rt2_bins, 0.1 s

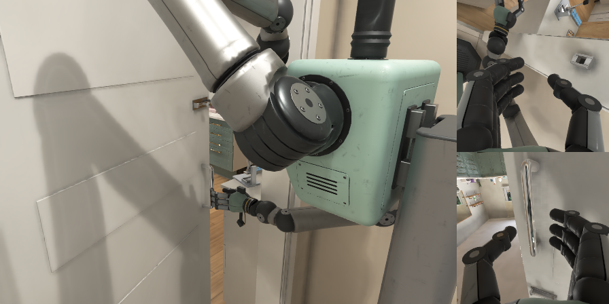R 592 -146 1006, 100 -1 -6, 1 100 0, 47, tips 0 -33 145, 23 32 146, 0 32 146, -23 32 146. L 342 -106 1357, 33 -47 -82, 31 -77 56, 34, tips 0 31 145, 23 -21 147, 0 -21 147, -23 -20 147. Camera -165 587 1528, 66 -68 -32, -71 -70 1

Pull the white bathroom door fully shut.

0 128 128 128 128 128 128 157 128 128 128 128 128 128 128 128 128 128 128 128 128 128 128 128 128 128 208 128 127 128 128 130 128 128 130 128 128 130 128
